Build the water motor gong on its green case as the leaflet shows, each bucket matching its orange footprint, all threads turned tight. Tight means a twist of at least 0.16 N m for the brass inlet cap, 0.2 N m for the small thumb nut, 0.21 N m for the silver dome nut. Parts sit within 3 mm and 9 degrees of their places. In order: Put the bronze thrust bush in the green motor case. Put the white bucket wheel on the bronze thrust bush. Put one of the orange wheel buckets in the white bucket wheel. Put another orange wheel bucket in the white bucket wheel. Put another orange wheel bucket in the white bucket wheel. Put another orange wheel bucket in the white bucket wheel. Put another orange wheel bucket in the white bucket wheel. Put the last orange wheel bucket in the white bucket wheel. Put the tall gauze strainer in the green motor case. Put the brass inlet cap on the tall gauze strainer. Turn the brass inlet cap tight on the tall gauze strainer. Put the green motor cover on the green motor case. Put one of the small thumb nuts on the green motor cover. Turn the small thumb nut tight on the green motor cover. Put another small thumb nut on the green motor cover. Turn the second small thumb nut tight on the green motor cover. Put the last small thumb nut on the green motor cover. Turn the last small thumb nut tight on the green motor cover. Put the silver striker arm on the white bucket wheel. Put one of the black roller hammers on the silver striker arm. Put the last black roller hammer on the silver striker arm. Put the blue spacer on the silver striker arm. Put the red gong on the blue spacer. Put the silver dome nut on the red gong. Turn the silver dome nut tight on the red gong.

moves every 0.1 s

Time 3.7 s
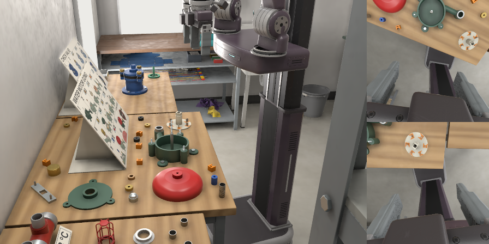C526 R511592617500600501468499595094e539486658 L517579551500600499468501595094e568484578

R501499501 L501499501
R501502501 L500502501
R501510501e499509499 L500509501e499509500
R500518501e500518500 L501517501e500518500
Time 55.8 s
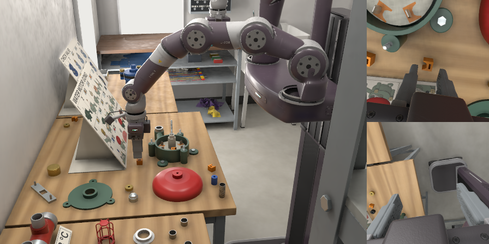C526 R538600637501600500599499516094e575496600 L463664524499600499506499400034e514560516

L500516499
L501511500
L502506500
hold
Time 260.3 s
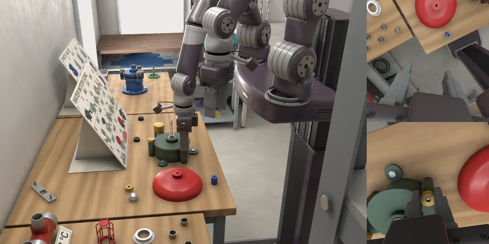C526 R504659528501600501494501400023e525539550 L525600473499600500552500585054e571497498

R501499502501559500500
R501499502501560500500
R501499503501560500500
R501499503501560500500
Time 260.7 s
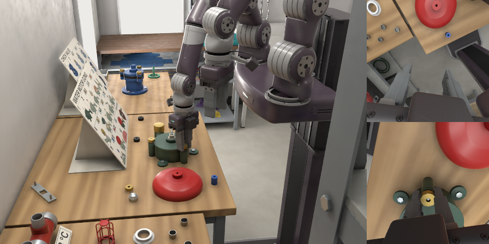C526 R504659528501600501419501441023e525539550 L525600473499600500552500585054e571497498

R501499503501561500500
R501499503501560500500
R501500503501560500500
R501500503501561500500
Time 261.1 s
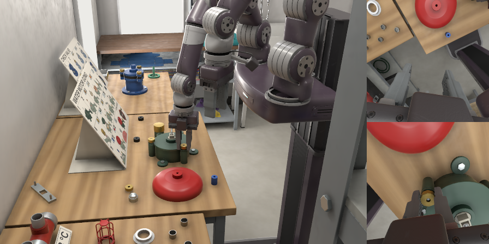C526 R504659528501600500404501527023e525539550 L525600473499600500552500585054e571497498

R502500503501559500500
R502500503501560499500
R502500503501560499500
R502500503501560499500
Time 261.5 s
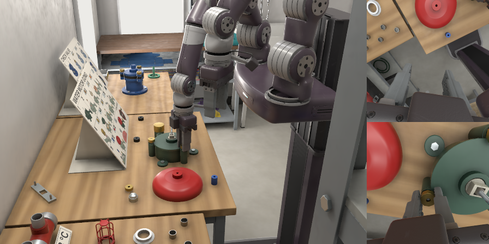C526 R504659528501600501460500592023e525539550 L525600473499600500552500585054e571497498

R502500503501560500500
R502500502501560500500
R502500502501560500500
R502500502501560500500
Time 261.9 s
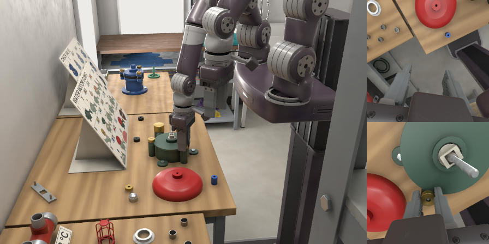C526 R504659528501600501546499589023e525539550 L525600473499600500552500585054e571497498

R502500502501560500500
R502500502501561500500
R502500502501560500500
R502500502501559500500
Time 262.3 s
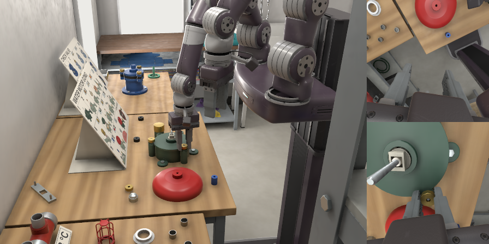C526 R504659528501600501598499520023e525539550 L525600473499600500552500585054e571497498

R502500502501559500500
R501500502501556500500
R501500502500536500500
R501500502500513500500
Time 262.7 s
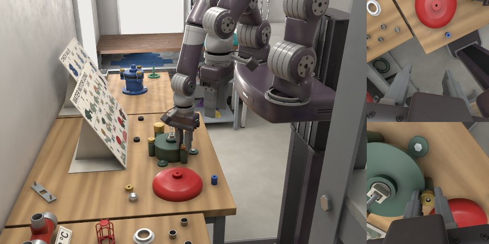C526 R504659528501600501586500449023e525539550 L525600473499600500552500585054e571497498

hold
hold
R501500502500500500512
hold
